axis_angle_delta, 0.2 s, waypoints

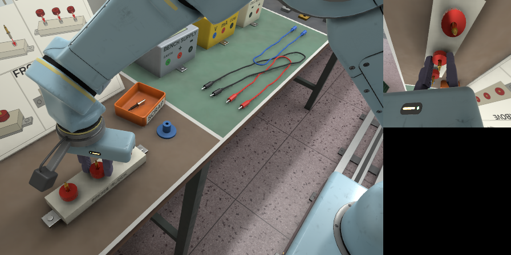R 527 251 48, 0 1 -100, 85 52 1, 26. Camera 232 410 490, 37 -58 -72, -78 -62 11

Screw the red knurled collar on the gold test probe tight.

position: 0.1 -0.7 -0.1; rotation: 0.00 0.02 -1.00 29.1; gripper: 0.9
